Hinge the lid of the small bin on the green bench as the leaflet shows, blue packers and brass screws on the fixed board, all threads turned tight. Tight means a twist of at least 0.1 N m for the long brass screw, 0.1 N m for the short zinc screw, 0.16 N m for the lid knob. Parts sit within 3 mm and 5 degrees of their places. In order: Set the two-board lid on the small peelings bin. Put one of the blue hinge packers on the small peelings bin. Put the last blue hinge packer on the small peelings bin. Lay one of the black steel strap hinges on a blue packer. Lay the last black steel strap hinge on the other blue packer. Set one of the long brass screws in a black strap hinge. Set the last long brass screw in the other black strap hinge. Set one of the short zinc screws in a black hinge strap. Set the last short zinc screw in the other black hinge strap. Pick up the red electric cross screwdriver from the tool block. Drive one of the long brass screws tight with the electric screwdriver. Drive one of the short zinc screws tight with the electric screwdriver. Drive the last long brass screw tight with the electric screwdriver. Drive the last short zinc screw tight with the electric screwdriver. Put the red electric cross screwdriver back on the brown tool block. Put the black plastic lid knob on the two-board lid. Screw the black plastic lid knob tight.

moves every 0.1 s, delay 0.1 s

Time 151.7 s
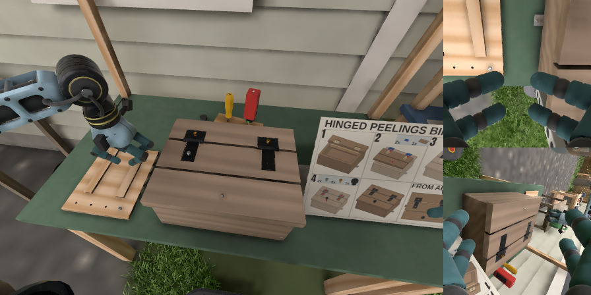C549 R579565277418556503444418488099t519442631i519558631m481558631r481442631e623560203 L440599326501600501599499486022t519519609i519481609m481481609r481519609e382547278 E508549

L465554474
L472560473
L476562473
L477562473
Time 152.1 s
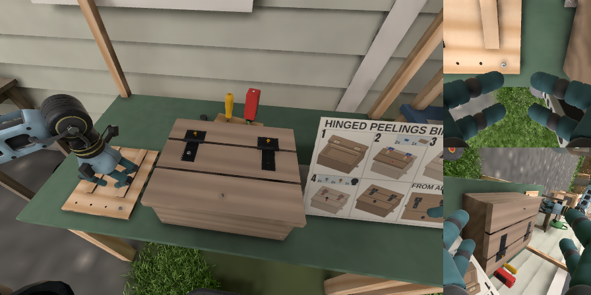C549 R579565277418557503444418488099t519442631i519558631m481558631r481442631e623560203 L429615319500600500599500486022t519519609i519481609m481481609r481519609e377552265 E508549

L479560474
L481552477
L486541481
L491526488
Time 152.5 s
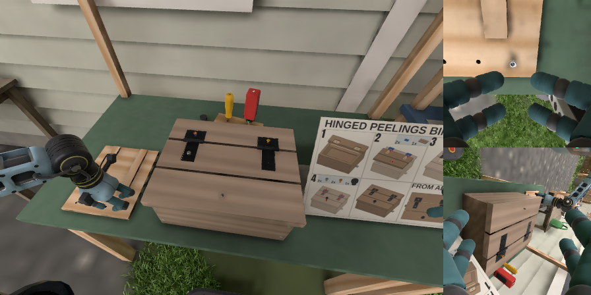C549 R579565277418557503444418488099t519442631i519558631m481558631r481442631e623560203 L423633312500600500599500486022t519519609i519481609m481481609r481519609e375554258 E508549

hold
hold
hold
hold
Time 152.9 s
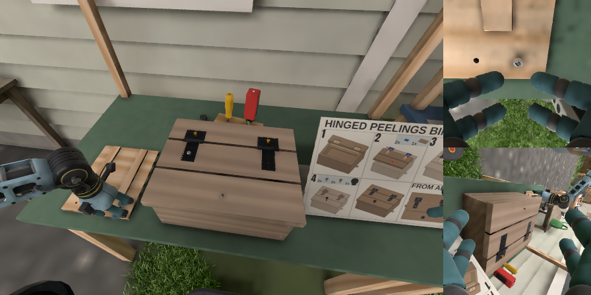C549 R579565277418557503444418488099t519442631i519558631m481558631r481442631e623560203 L421638310500600500599500486022t519519609i519481609m481481609r481519609e375554256 E508549

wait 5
L501508499500500499500
L502516500
L502521499
L501520499
